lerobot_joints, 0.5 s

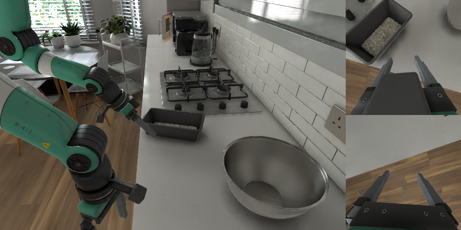R joints -28 44 2 1 -45 -157, 336 -16 981, 1 2 -100, 9 -100 -2, 80. L joints 16 -22 94 -18 -41 48, 236 320 1010, 44 34 -83, 76 -63 15, 62. Torso joints 613. Base. Camera 579 -203 1454, -36 77 -53, 91 42 -1
{"right_j1.pos": -28.4, "right_j2.pos": 43.6, "right_j3.pos": 2.3, "right_j4.pos": 0.7, "right_j5.pos": -44.8, "right_j6.pos": -157.4, "right_grip.pos": 100, "left_j1.pos": 15.9, "left_j2.pos": -21.6, "left_j3.pos": 93.8, "left_j4.pos": -18.5, "left_j5.pos": -41.4, "left_j6.pos": 47.9, "left_grip.pos": 78, "t1.pos": 612.8, "forward.pos": 0.0, "left.pos": 0.0, "turn_left.pos": 0.0}

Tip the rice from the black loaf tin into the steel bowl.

{"right_j1.pos": -28.4, "right_j2.pos": 43.6, "right_j3.pos": 2.3, "right_j4.pos": 0.6, "right_j5.pos": -44.8, "right_j6.pos": -157.4, "right_grip.pos": 100, "left_j1.pos": 24.2, "left_j2.pos": -24.0, "left_j3.pos": 95.6, "left_j4.pos": -26.3, "left_j5.pos": -42.7, "left_j6.pos": 67.2, "left_grip.pos": 64, "t1.pos": 612.8, "forward.pos": 0.0, "left.pos": -0.1, "turn_left.pos": 0.0}
